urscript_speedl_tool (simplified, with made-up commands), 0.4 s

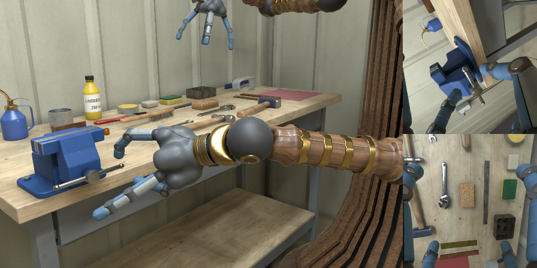R 14 47 1555, -21 98 -4, -4 4 100, 195, tips 0 -110 179, 109 0 179, 0 109 179, -109 0 179. L -158 280 732, -85 32 42, 42 89 15, 54, tips 0 37 178, 140 0 163, -1 -36 178, -143 0 160. Camera 334, -1 28 96, 100 3 0

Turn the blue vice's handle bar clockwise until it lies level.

right: speedl(in_tool([0.000, -0.001, 0.000, 0.00, 0.00, 0.00]), a=5)
right: rq_move(0)
right: set_thumb([0.000, 0.000, 0.000])
right: set_index([0.000, 0.000, 0.000])
right: set_middle([0.000, 0.000, 0.000])
right: set_ring([0.000, 0.000, 0.000])
left: speedl(in_tool([-0.017, 0.010, -0.149, -0.22, -0.01, -0.22]), a=5)
left: rq_move(119)
left: set_thumb([0.000, 0.055, 0.000])
left: set_index([0.005, 0.000, -0.006])
left: set_middle([0.000, -0.055, 0.000])
left: set_ring([-0.002, 0.000, -0.003])
